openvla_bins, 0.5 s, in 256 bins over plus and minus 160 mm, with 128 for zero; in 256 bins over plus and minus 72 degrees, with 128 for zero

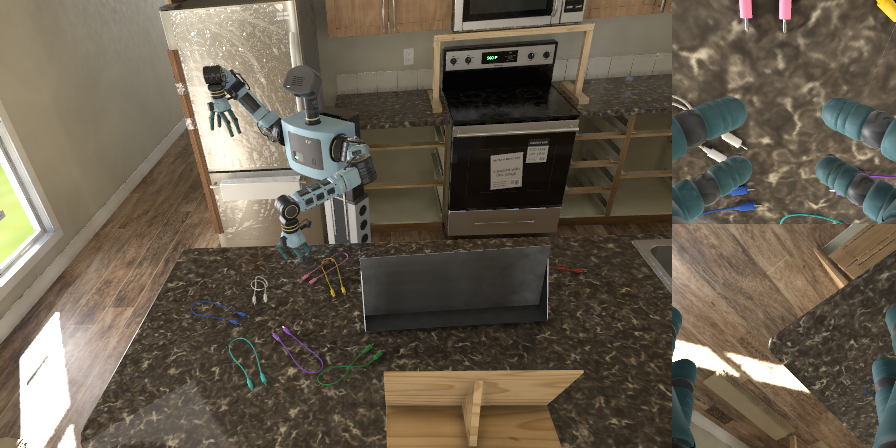R -450 -387 1960, 8 84 54, 74 31 -59, 112, tips 19 -66 131, 19 66 131, -19 66 131, -19 -66 131. L -139 129 1688, 9 83 55, 74 31 -59, 35, tips 19 26 111, 19 -26 110, -19 -26 110, -19 26 110. Base. Camera 1146, -8 -84 -54

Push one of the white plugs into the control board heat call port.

127 127 130 128 128 128 255 128 128 128 128 128 128 128 128 128 128 128 128 127 127 129 128 128 128 81 128 128 128 128 128 128 128 128 128 128 128 128 159 88 121
